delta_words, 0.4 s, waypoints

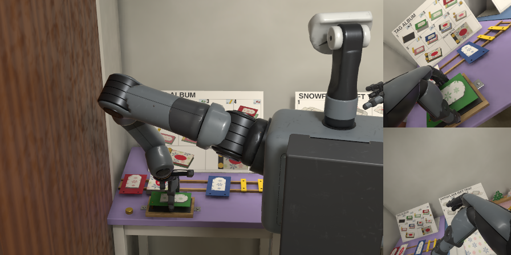R 497 574 1427, -80 50 33, 39 1 92, 96, tips 17 -13 122, 29 106 123, 6 107 125, -18 107 121. L -72 944 1503, 3 100 2, -6 3 -100, 76, tips 17 -1 124, 28 -93 125, 6 -93 125, -14 -42 57. Base. Camera 1787, 0 42 91, 100 1 0

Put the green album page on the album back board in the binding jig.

R right 0 L down 2 tipaway 0 close 15t500493501i501504501m500504500r500501500 B500500500
